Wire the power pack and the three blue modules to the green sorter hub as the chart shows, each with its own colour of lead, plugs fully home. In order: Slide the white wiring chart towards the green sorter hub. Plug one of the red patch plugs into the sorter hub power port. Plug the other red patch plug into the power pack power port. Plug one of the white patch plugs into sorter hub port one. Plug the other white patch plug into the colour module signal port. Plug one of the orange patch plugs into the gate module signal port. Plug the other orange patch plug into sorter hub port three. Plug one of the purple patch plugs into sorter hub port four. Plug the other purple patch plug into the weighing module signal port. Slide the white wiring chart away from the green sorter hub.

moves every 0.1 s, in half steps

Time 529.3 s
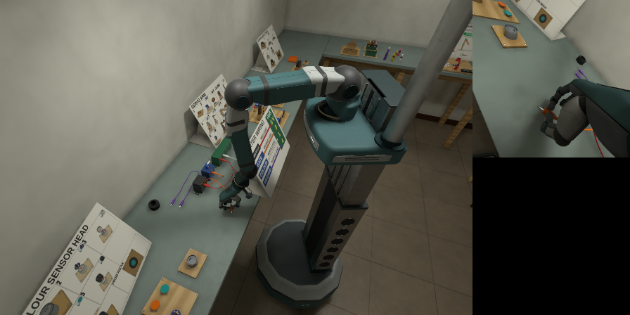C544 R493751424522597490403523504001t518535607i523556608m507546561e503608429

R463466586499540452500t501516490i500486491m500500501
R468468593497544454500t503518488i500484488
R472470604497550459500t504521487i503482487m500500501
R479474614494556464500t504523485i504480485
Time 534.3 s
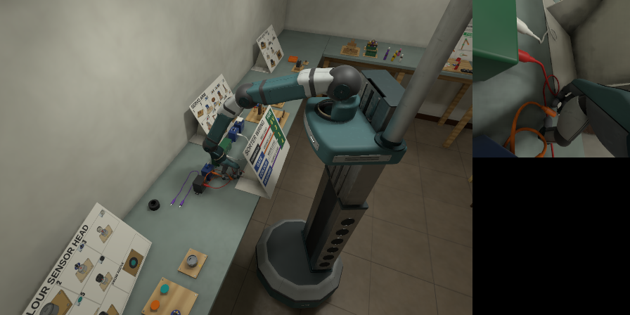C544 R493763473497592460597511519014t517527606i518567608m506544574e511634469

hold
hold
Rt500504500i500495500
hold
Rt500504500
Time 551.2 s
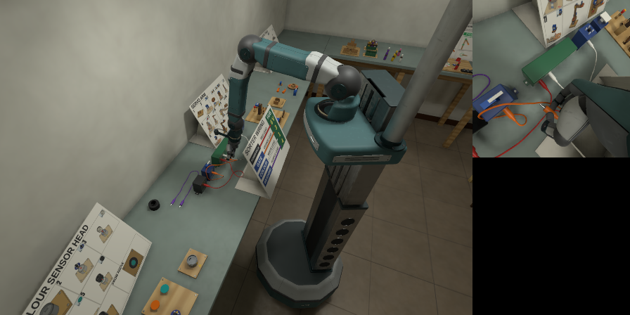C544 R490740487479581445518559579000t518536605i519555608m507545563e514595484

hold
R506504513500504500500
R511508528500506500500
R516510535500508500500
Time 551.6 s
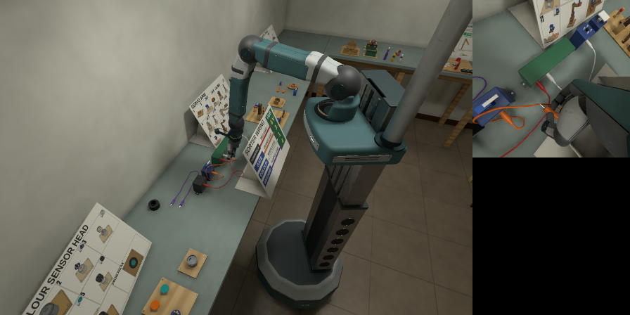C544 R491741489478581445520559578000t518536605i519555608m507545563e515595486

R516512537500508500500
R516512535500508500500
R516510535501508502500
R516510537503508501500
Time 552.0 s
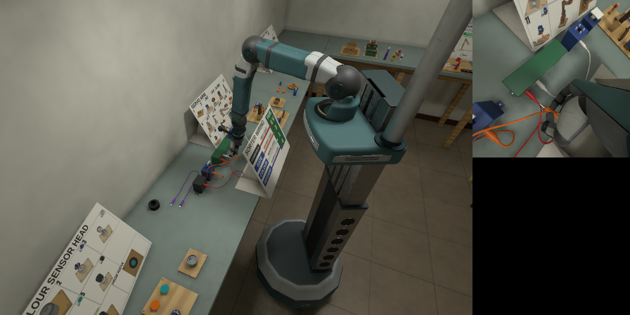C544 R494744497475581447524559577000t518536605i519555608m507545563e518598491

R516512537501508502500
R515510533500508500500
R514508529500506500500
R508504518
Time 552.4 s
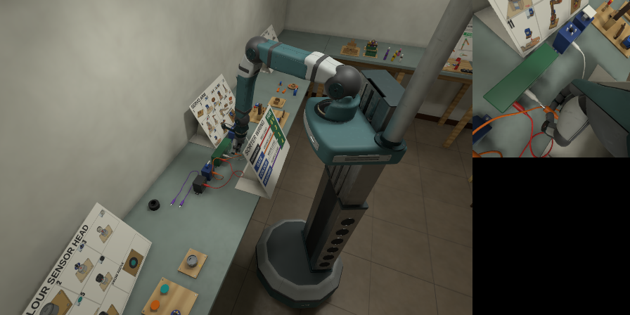C544 R497746504471581449528558576000t518536605i519555608m507545563e521600496

hold
hold
hold
hold
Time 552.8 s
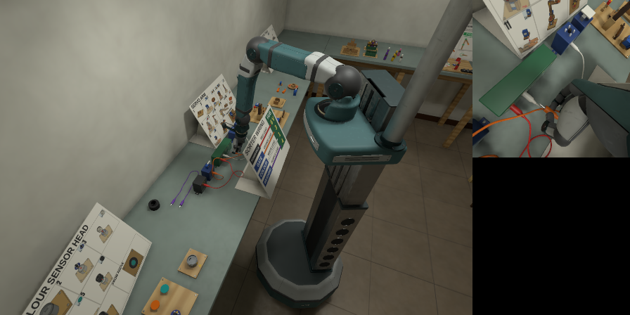C544 R497746505471581449528558576000t518536605i519555608m507545563e522600497

R502506512499502498500
R504512526497504497500
R509514533497506497500
R512512536
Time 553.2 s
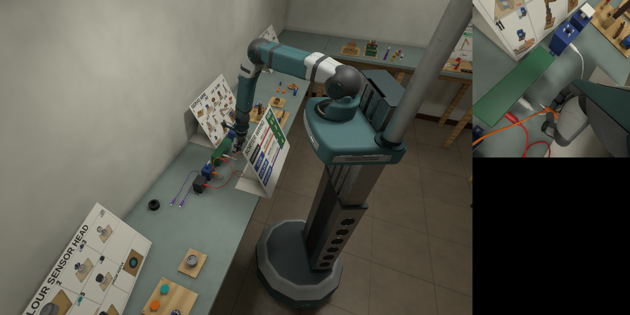C544 R498748509471581448531559574000t518536605i519555608m507545563e524603499

R513508538500504500500t503519490i505479483
R514506535503504501500
R507512534
R499518530
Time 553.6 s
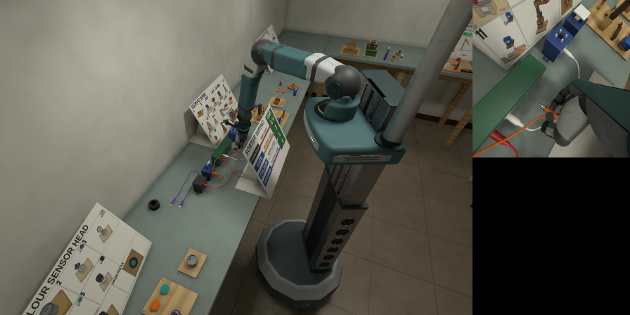C544 R501750517470581450533558574000t518536606i519555608m507545563e527606503

R491522522503500501500
R485522513
R490514508
hold
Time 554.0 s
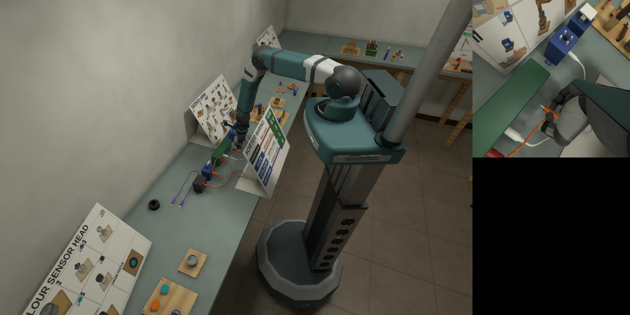C544 R498754520469581450532558575000t518536606i519555608m507545563e528611503

hold
hold
hold
R491502503500502500500
R483504506
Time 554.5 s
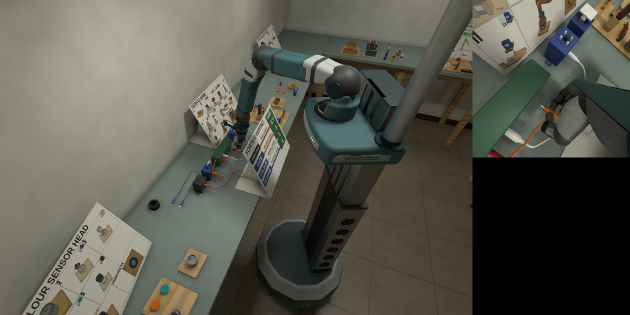C544 R498754521469581450533558574000t518536606i519555608m507545563e528612503

R482504508
R484504508
R485502507
R489500504
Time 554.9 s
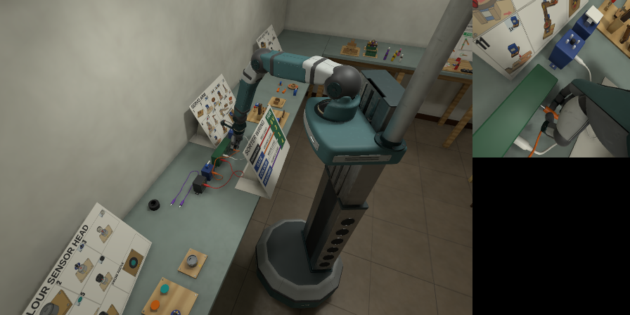C544 R494755522469581450533558574000t518536606i519555608m507545563e527614502

hold
hold
hold
hold
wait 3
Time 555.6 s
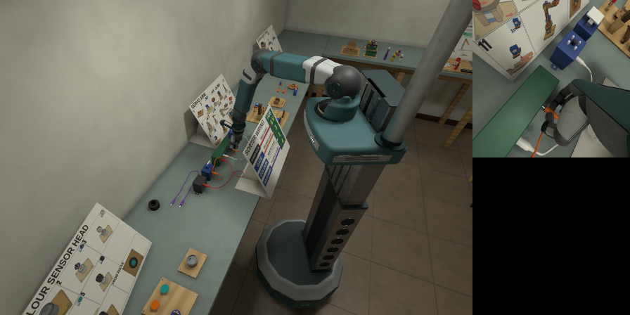C544 R494755522469581450533558574000t518536606i519555608m507545563e527614502

R493500504
R487498504499498498500
R483498506
R481498506499498498500
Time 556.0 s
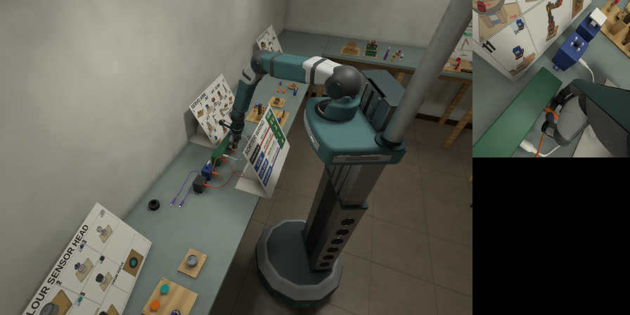C544 R492755523470581449533559574000t517536606i519555608m507545563e527615502

R480498509
R478498510
hold
hold
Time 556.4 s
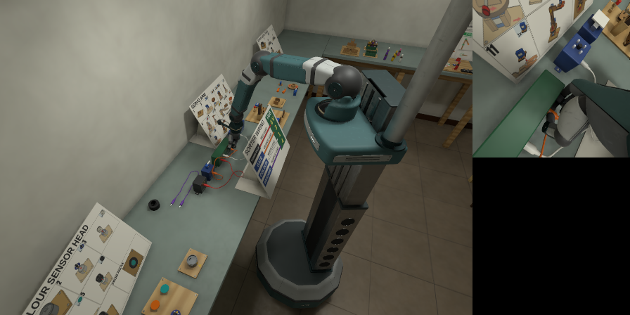C544 R491755523470581449533559574000t516536605i519555608m507545563e526616501

R492500503
R498500501
R498500501
R498500501
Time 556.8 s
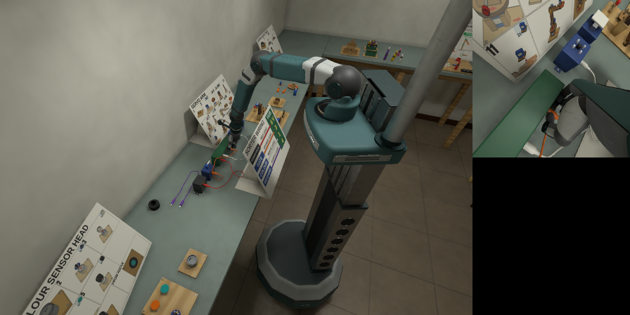C544 R491755523470581449533559574000t517536605i519555608m507545563e526615501

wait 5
R500500500500500500500
R502500499
Ri505479482
R502500499
hold
hold
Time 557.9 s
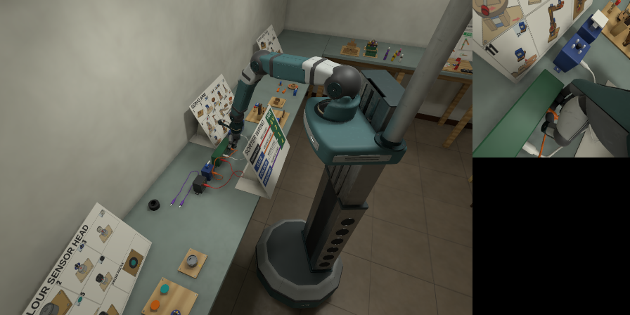C544 R491755523470581449533559574000t518536606i519555608m507545563e526615502

hold
hold
R503500497
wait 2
Rt502515493i504483487
Rt501505498i501494496
Rt500499500i500501500
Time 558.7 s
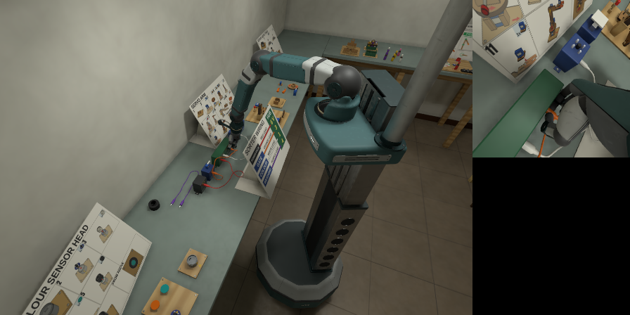C544 R491755523470581449533559574001t518535606i519556608m507545563e526615502

Rt500497500i500503500
Rt500495500i500505500
Rt499492500i499510500m500499505
Rt499494501m500499506
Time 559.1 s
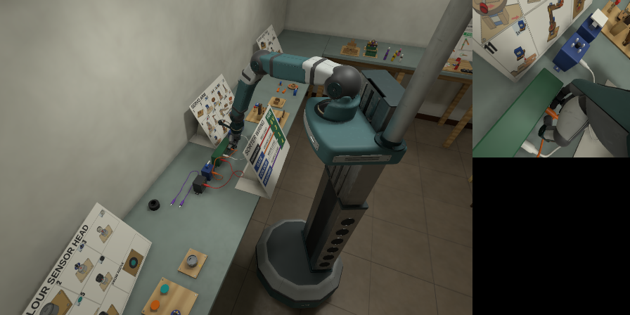C544 R492755523470581449533559574011t518528606i518564608m507544565e526615502

Rt499499500i499504500m500500506
R501496502m499500506
R511482507500502500500m499500505
R522464509500506500500m500500504
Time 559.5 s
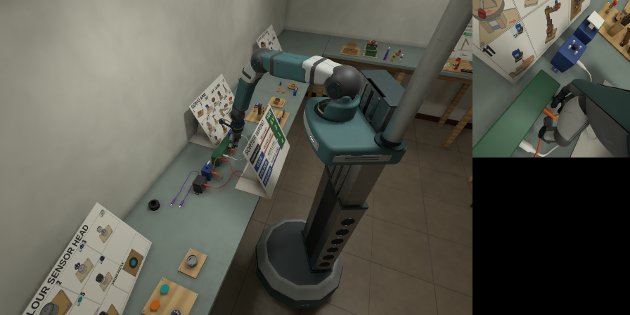C544 R493753524469581450534559574012t517528606i517566608m506544573e527613502

R528454503500506500500m500500502
R530456494
R518474492
hold
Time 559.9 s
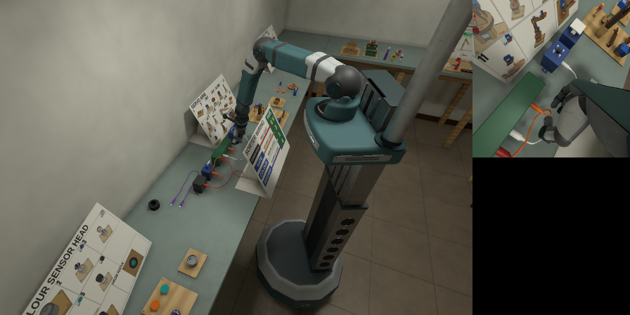C544 R498745523468581451535559573011t517528606i517566608m506544574e529603504

R500500500
hold
hold
hold
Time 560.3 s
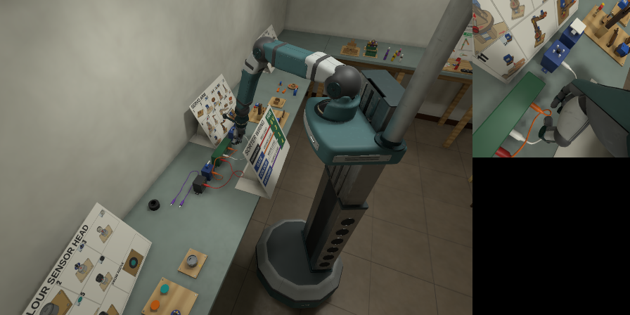C544 R498745523468581450535559573011t517528606i517566608m506544574e529603504

R500500500500502500500
hold
hold
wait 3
R498500501
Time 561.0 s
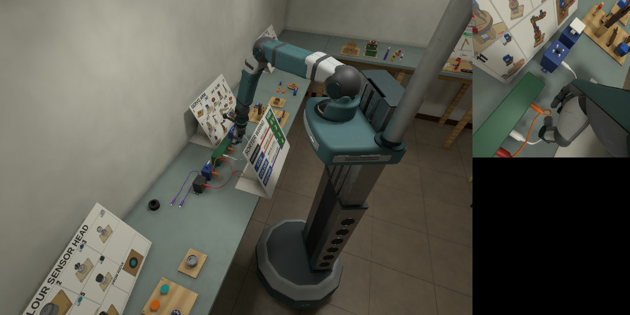C544 R498745523468581451536559573011t517528606i517566608m506544574e529603504

hold
hold
hold
R494488481503490501500
R484474459506478504500
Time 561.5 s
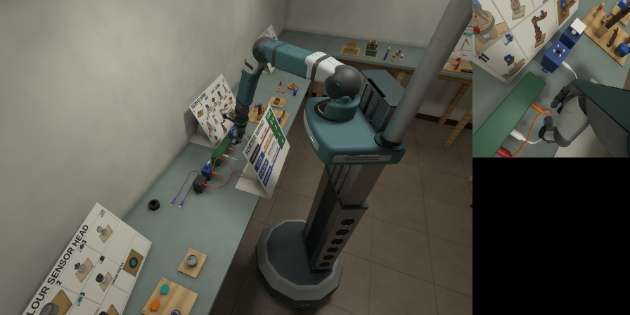C544 R497745522469581450534558574011t517528606i517566608m506544574e528602503

R473460433511464509500
R465450415514452510500
R461440403516446511500
R459438398517444513500
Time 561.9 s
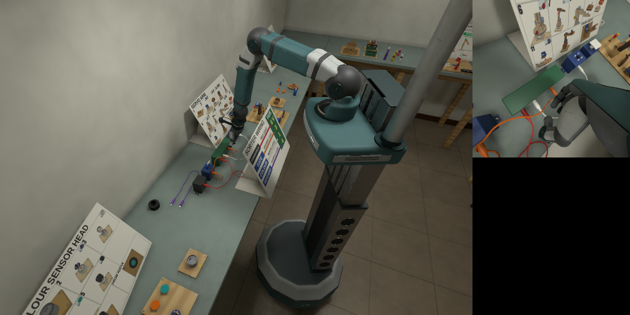C544 R491734506479584450503552585011t517528606i517566608m506544574e521590494

R459438396517442513500
R456438394516442511500
R457440396516444511500
R461446403515450512500
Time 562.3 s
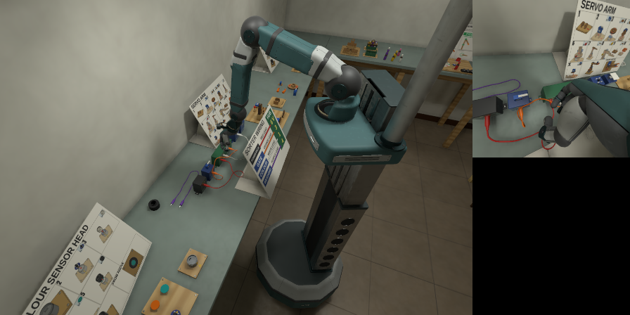C544 R483721485492589455462539584011t517528606i517566608m506544574e516577478

R472460423511462509500
R480474448508474506500
R488486470503486503500
hold
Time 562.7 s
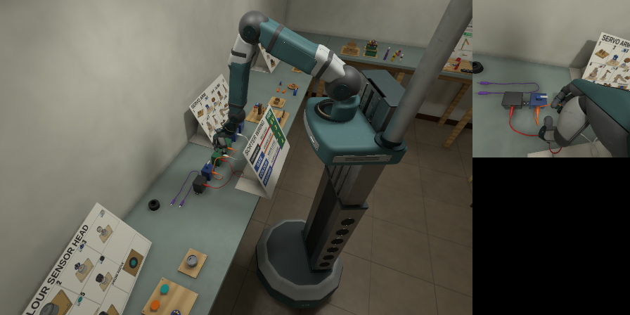C544 R479715474496592460443531576011t517528606i517566608m506544574e514572470

hold
hold
hold
hold
B502500496
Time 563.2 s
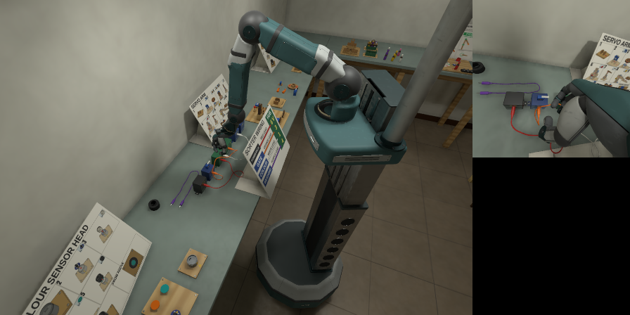C544 R479715473496591460443531576011t517528606i517566608m506544574e514572469

B507500483
R499500503 B514500465
R497502503 B520499448
R497502503 B525499438
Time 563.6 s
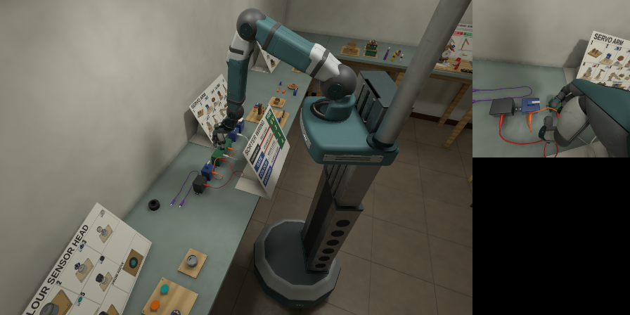C544 R477715485493592460451531581011t517528606i517566608m506544574e512572477

B526498435
B524499440
B521499450
B515499465
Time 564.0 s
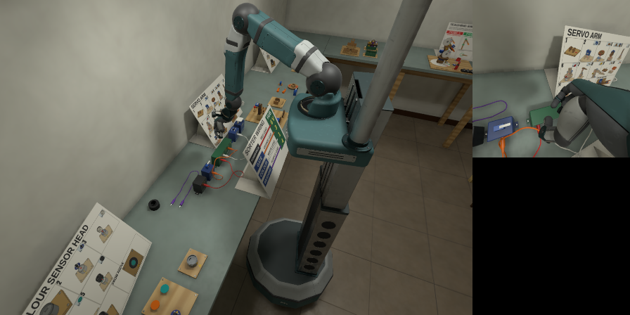C544 R476715507486591462466531589011t517528606i517566608m506544574e509572493

B507500482
R502498499
R502498496
hold
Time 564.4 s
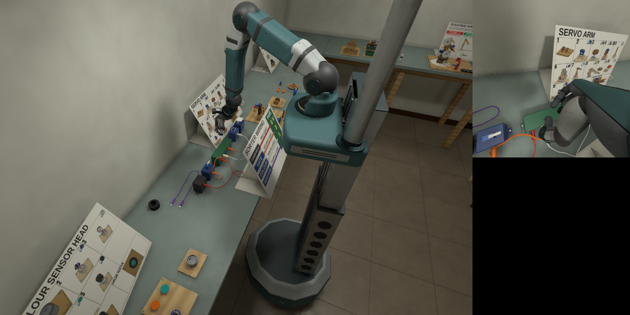C544 R477715510485591463468531590011t517528606i517566608m506544574e509572496

hold
hold
hold
R489508481503490500500t500498500i500502500
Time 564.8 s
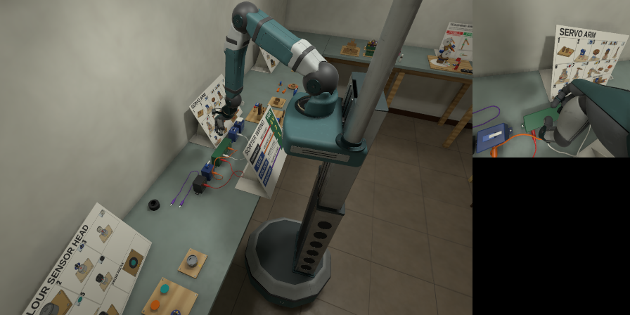C544 R476715510485591463468531590011t517528606i517566608m506544574e509572496

R472520461507480503500
R453530438511468505500
R440536415513460508500
R434540400514454510500
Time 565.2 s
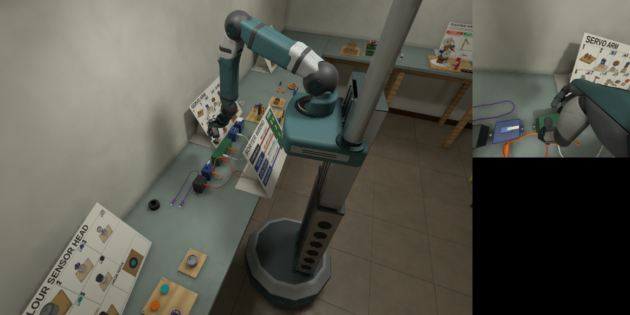C544 R468721498490594466448524582014t517527606i517568608m506544574e501578489

R432538394515454511500
R429538391514454512500
R430538388514454512500
R431540390515454514500
